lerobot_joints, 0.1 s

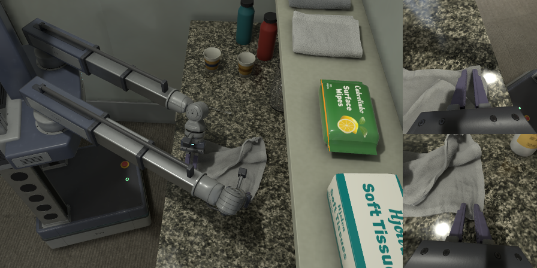R joints 47 166 166 36 -94 85, 641 -600 18, 39 45 -80, 75 -66 0, 18. L joints -47 159 164 35 -78 107, 477 -489 18, -27 -53 -80, -89 45 0, 12. Torso joints 600. Camera 364 -1160 1174, 14 58 -80, 97 -25 -1
{"right_j1.pos": 47.1, "right_j2.pos": 166.0, "right_j3.pos": 166.0, "right_j4.pos": 36.4, "right_j5.pos": -93.5, "right_j6.pos": 85.0, "right_grip.pos": 22, "left_j1.pos": -47.3, "left_j2.pos": 159.3, "left_j3.pos": 164.4, "left_j4.pos": 34.8, "left_j5.pos": -78.0, "left_j6.pos": 106.6, "left_grip.pos": 15, "t1.pos": 600.5}

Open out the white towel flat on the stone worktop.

{"right_j1.pos": 47.1, "right_j2.pos": 166.1, "right_j3.pos": 166.1, "right_j4.pos": 36.4, "right_j5.pos": -93.5, "right_j6.pos": 85.0, "right_grip.pos": 16, "left_j1.pos": -47.3, "left_j2.pos": 159.7, "left_j3.pos": 164.8, "left_j4.pos": 34.8, "left_j5.pos": -78.0, "left_j6.pos": 106.7, "left_grip.pos": 12, "t1.pos": 600.1}
